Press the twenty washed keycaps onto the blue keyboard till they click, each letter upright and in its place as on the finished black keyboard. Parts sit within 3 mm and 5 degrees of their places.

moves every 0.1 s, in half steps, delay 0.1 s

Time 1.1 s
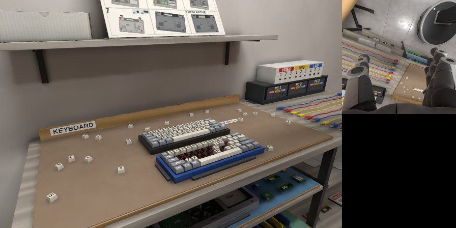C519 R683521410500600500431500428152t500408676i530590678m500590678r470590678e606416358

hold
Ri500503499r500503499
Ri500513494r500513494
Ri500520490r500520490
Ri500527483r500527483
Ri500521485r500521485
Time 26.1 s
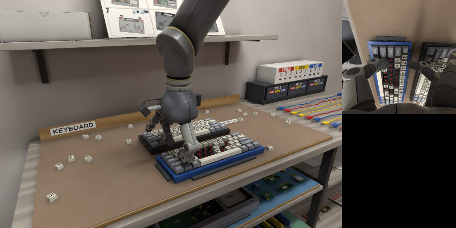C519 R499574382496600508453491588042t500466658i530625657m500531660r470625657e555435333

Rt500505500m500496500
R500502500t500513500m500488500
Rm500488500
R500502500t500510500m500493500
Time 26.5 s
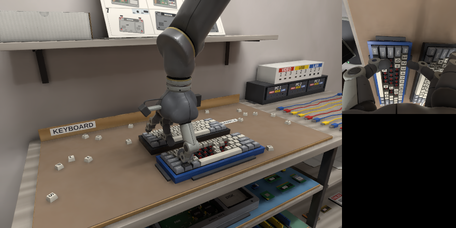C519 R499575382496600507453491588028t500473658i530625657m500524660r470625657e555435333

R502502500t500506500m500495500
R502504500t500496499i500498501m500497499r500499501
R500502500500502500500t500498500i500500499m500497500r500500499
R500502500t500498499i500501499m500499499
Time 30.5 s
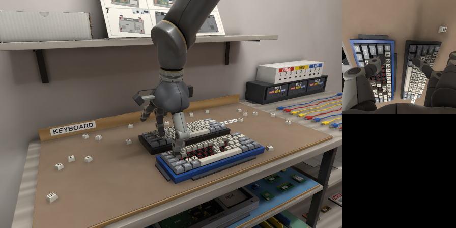C519 R493571392494599511453487588070t500452674i530625657m500546677r470622660e553437336

R500542502504500501500
R500542502t500499502r500503497
Rt500498503r500503497
Rt500497504
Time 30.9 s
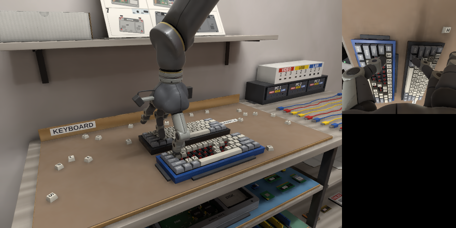C519 R494572391495600508453491588068t500454672i530625657m500546677r470621660e552438338

hold
R499532504t500496505
R499504504r500503497
R501476504t500500498m500496494r500504496
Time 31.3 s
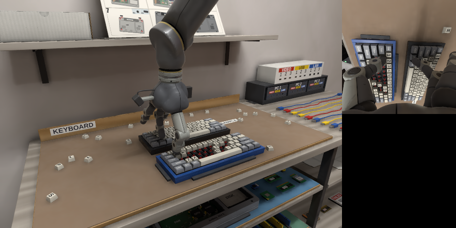C519 R493571392496600508453491588069t500453675i530625657m500546677r470620661e553438337

R500472500t500508489m500488483
R498478498t500511483m500489485
R484492500502504502500t500511486m500490490
R464500500500512502500t500507492m500490498
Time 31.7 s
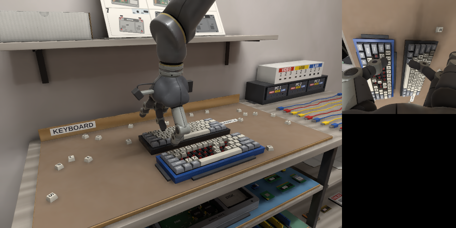C519 R493567392494599512454487588048t500462663i530625657m500533661r470620661e554435334

R430508495498528502500t500504497m500488500
R401516491496544503500t500503500m500490500e437534522
R381522490494554503500t500504501
R375524489494560503500t500506501
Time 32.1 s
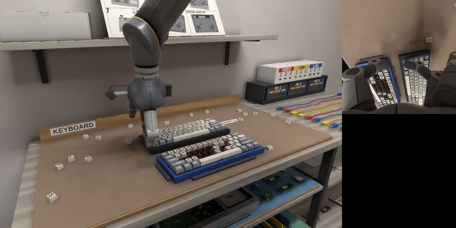C519 R472570390496599510484489598028t500469657i530625657m500520660r470620661e540443338

R371526488494562503500t500506501
R373528489495560505500t500505500
R391526491497552505500t500505500
R412520493498540502500t500501500
